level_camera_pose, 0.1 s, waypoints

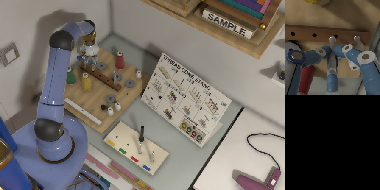R -222 1320 1189, 0 100 1, -47 -1 88, 4, tips 0 -11 146, 9 5 146, -8 4 146. Base. Camera 1439, 3 80 59, 100 -4 0
R444830547500600501453499588004t500500500i500500500m500500500 B500500500

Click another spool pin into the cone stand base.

R449827537500600501453499588000t500513492i483490488m518490488
